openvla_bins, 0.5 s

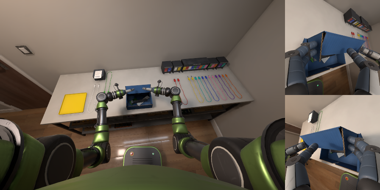R 48 -51 888, -60 -14 78, 78 7 62, 76, tips 0 -46 145, 12 46 146, -12 48 146. L -118 -36 880, 49 -22 84, 82 -20 -53, 77, tips 0 47 145, 12 -47 146, -12 -48 146. Base. Head 0 58. Camera 1739, 0 -53 -85

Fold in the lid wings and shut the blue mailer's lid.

135 157 139 109 109 168 125 128 128 128 128 128 128 128 128 128 124 158 139 116 150 86 126 128 128 128 128 128 128 128 130 128 128 128 128 128 128
